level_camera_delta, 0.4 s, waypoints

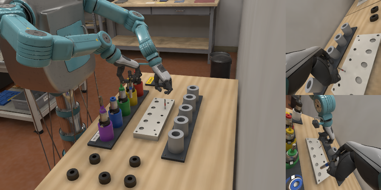R -79 477 1000, 0 100 0, 96 0 27, 1, tips 18 34 106, 19 57 108, 7 45 63. L 60 591 1115, -1 100 0, -70 -1 72, 9, tips 18 -30 106, 18 -64 108, 6 -43 74. Base. Camera 702, -3 47 88, 100 6 0

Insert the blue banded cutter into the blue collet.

R498497499500499500499t501504498i501496498m500500500 L509551496500499499499t500500500i500501500m500500500 B500500500
